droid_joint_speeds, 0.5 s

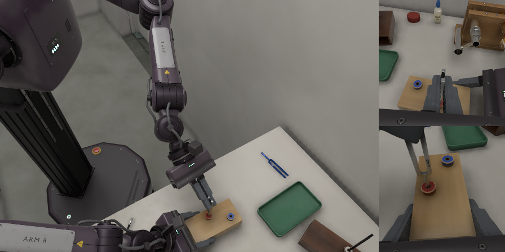R joints 37 73 -71 89 -8 13 -117, 564 -326 25, 66 50 -57, 60 -80 0, 70. L joints 76 -10 -100 64 -21 -29 -81, 574 -297 130, 58 -59 -57, -71 -71 0, 4. Torso joints 733. Camera 579 -591 821, -11 60 -79, 99 16 -1

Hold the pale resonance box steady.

[-0.01, 0.01, 0.00, 0.01, 0.02, 0.00, 0.01, 0.11, 0.01, 0.02, 0.01, 0.03, -0.01, -0.01, 0.01, 0.60, 0.001]
